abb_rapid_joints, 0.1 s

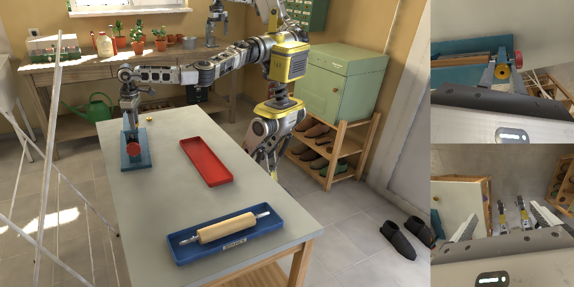R joints 126 3 -100 67 -54 97 -117, 436 31 412, 0 0 -100, 0 -100 0, 110. L joints 102 111 -92 52 81 -95 167, 89 765 194, 0 0 -100, -74 68 0, 31. Torso joints 429. Base. Camera -916 1178 720, 66 -55 -51, -64 -77 0
T_ROB_R: MoveAbsJ [126.0,2.5,-100.4,66.9,-53.8,96.8,-116.7], vmax, fine, tool0;
T_ROB_R: g_MoveTo 110.0;
T_ROB_L: MoveAbsJ [102.2,111.2,-92.0,51.6,80.7,-94.8,167.5], vmax, fine, tool0;
T_ROB_L: g_MoveTo 30.9;
Set_torso [428.8];
Set_base [0.0,0.0,0.0];

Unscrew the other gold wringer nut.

T_ROB_L: MoveAbsJ [102.4,111.1,-92.1,51.6,80.5,-94.8,151.1], vmax, fine, tool0;
T_ROB_L: g_MoveTo 41.9;
